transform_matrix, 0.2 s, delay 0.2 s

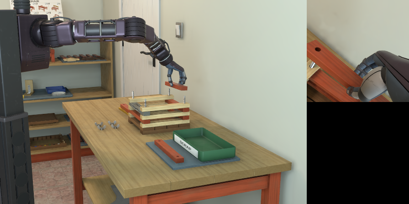R 568 -407 191, 0 0 -100, 82 -57 0, 25, tips 13 21 104, 17 58 105, 4 58 105, -11 58 102, -23 53 92. Base. Camera -1029 -1426 544, 79 57 -23, 58 -81 -1
matrix: 0.569 0.822 0.001 0.568 0.822 -0.569 0.003 -0.407 0.003 -0.001 -1.000 0.191; gripper: 0.025; thumb: 0.013 0.021 0.104; index: 0.017 0.058 0.105; middle: 0.004 0.058 0.105; ring: -0.011 0.058 0.102; little: -0.023 0.053 0.092
base: 0.000 0.000 0.000

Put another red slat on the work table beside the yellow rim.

matrix: 0.560 0.828 0.022 0.590 0.828 -0.561 0.020 -0.321 0.029 0.007 -1.000 0.194; gripper: 0.010; thumb: 0.011 0.031 0.102; index: 0.017 0.050 0.104; middle: 0.003 0.054 0.104; ring: -0.011 0.056 0.101
